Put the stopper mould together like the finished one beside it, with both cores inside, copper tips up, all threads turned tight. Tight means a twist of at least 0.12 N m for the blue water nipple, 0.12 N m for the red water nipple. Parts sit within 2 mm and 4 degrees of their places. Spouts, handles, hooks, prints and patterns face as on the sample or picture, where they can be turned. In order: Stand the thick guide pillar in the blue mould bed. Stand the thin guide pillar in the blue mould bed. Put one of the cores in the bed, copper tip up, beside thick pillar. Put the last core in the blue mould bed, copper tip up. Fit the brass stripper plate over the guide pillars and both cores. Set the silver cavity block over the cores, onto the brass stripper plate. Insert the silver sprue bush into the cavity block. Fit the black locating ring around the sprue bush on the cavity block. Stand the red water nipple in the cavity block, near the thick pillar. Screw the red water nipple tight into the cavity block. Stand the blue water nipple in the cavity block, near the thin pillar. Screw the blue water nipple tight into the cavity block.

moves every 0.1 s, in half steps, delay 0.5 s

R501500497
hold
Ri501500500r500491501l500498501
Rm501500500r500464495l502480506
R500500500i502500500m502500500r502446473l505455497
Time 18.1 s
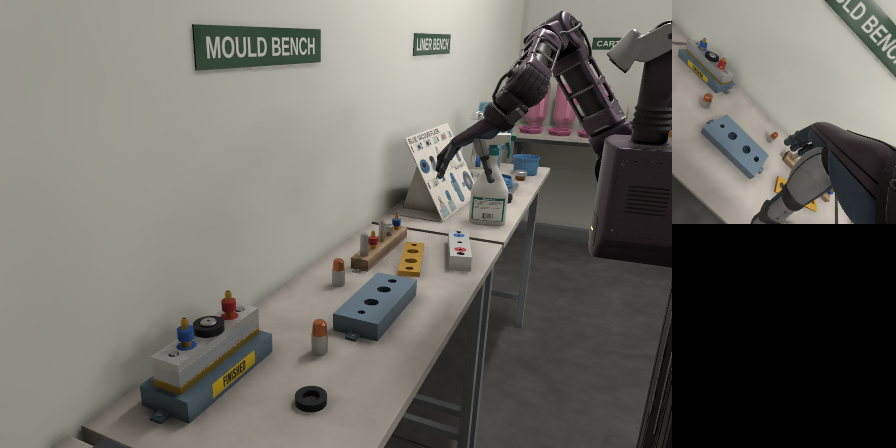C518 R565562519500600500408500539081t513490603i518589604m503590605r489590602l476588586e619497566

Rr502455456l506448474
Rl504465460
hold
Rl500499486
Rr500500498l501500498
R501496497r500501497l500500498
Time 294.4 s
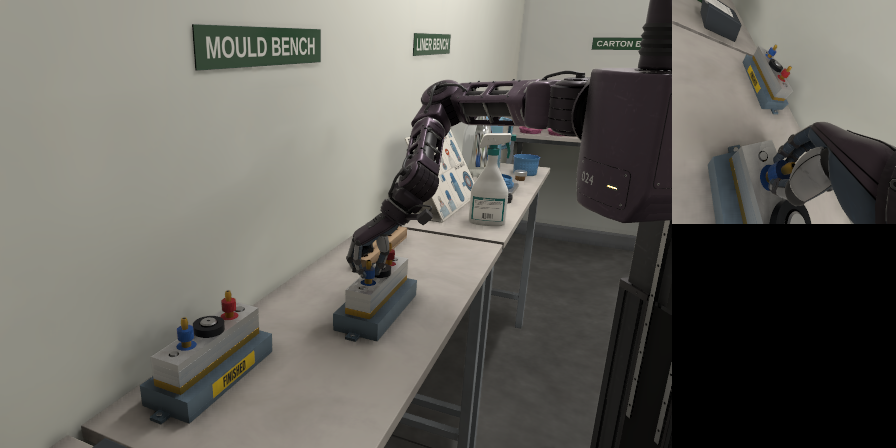C518 R517608506500600500401500485017t511525604i520553605m504555605r492535547l482535543e561532566

R502498499500512500500t507523491
Rt508523491
hold
Rm500489495
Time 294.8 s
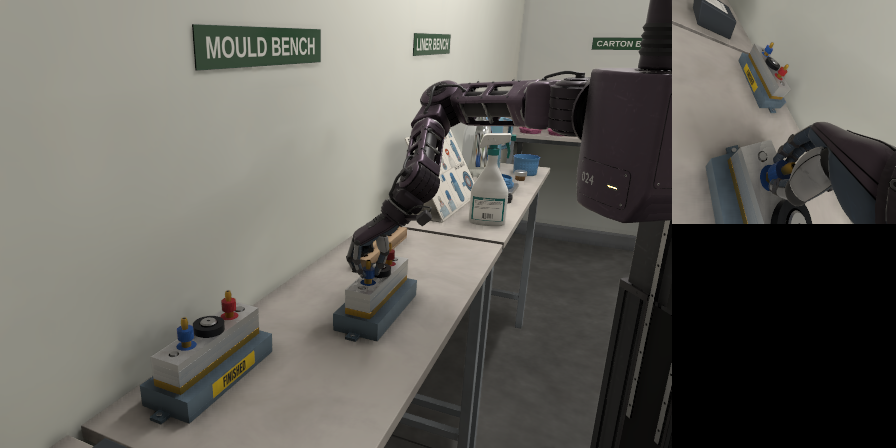C518 R517608507500600500400500490017t510525604i521552605m504556605r492536547l482535543e561532566

hold
hold
R502498499500508500500t509528488i497484494m500486494
R502498499500516500500t509529487
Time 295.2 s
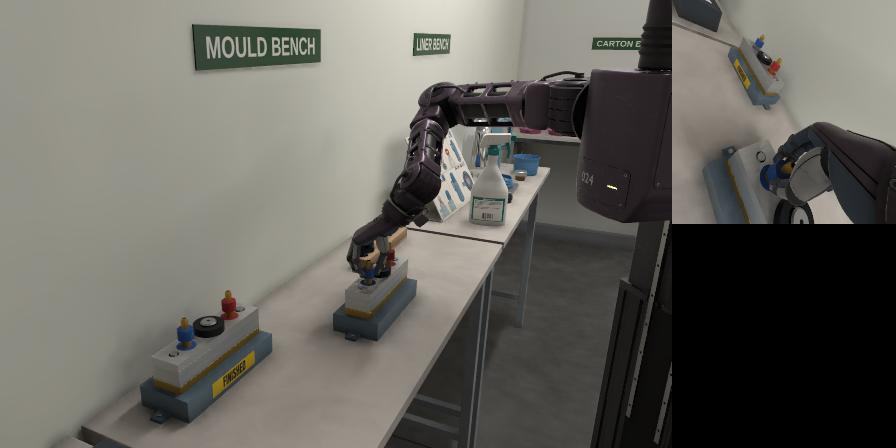C518 R517608507500600500400500498017t510525604i521553605m504555605r492536547l482535543e560533565

R502498499502522499500t509530486
R502498499502522499500t510529487
R502498499500514500500
Rt511527488
Rt511525489i495486494m500487494
Rt512524490m500488495
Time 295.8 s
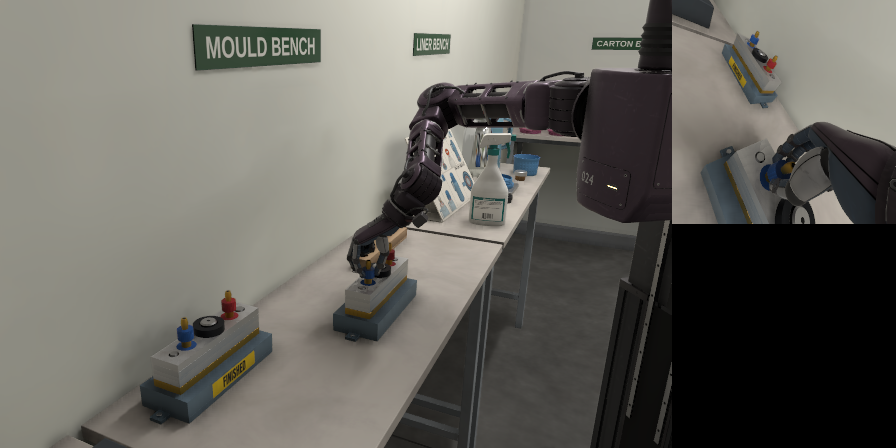C518 R517608507500600500400500506016t510525604i522552605m504555605r492536547l482535543e558534564

Rt512523491m500489495
Ri496487495
Rt512524490m500488495
hold
Rt512526489i498485494m500487495
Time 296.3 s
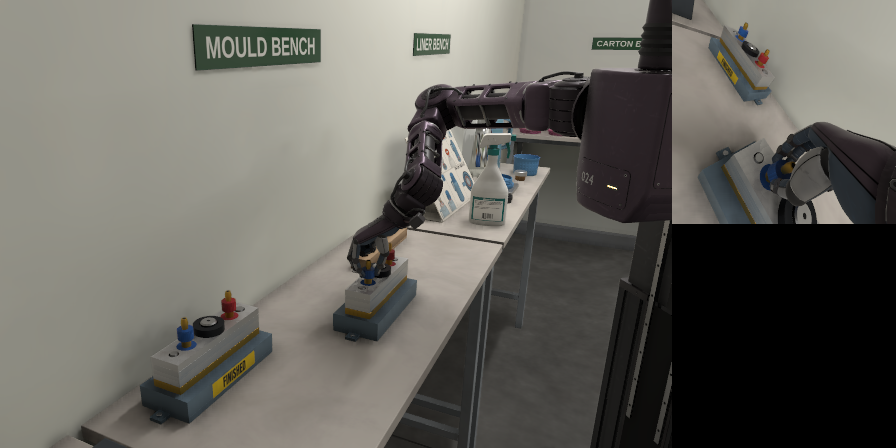C518 R517608507500600500401500512016t510525604i521552605m504555605r492536547l482535543e558534563

Rt506514496i499492498m500493498
Rt499500500i500499500m500499500
Rt499498500i499502500m500502500
Rt500496500i499504500m500504500
Rt501489500i500511500m500511500r500500501l500500501
Rt502481500i500519499m500517500r500497503l501497503
Rt502486500m500512500r500499504l500499503
Ri500508500m501506500r500497504l500498505
Rt501499500r500500505
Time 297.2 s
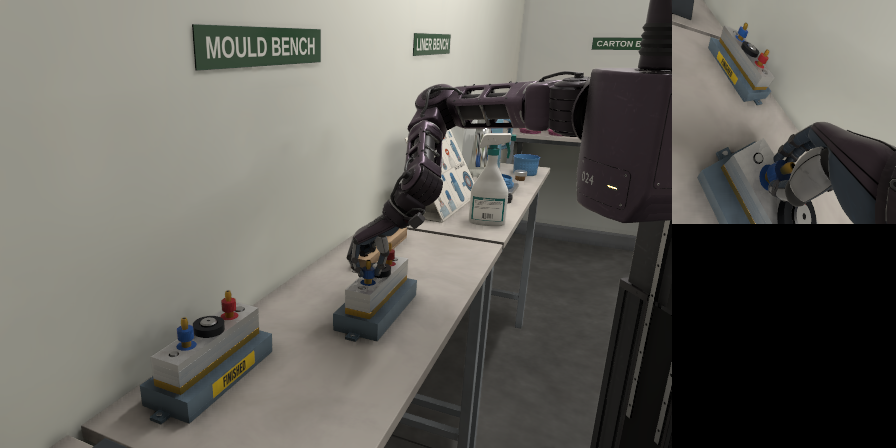C518 R517608507500600500401500512022t510522604i520555606m504557605r492536547l482535543e558534563

Rl500499503
hold
R501498497r500500502l501500501
R501494497l501500501
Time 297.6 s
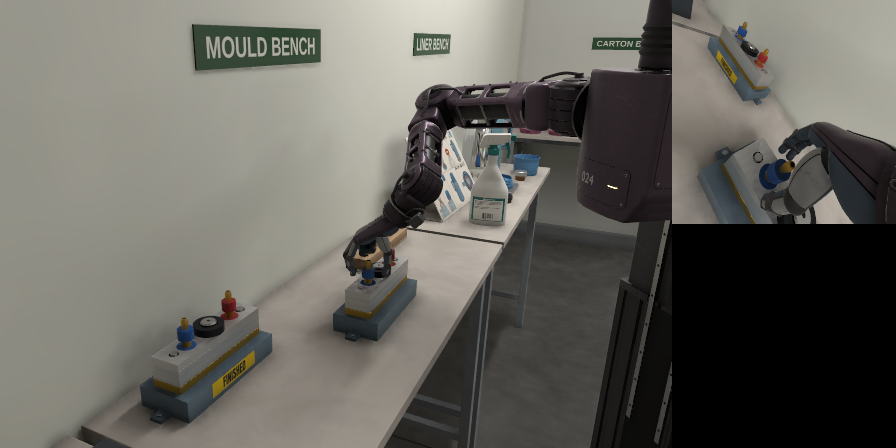C518 R517608507500600500401500513052t512507604i520572605m505572605r492534550l482533545e558534563

R502492499
R502484499
R502476499
R501460497
R502442499
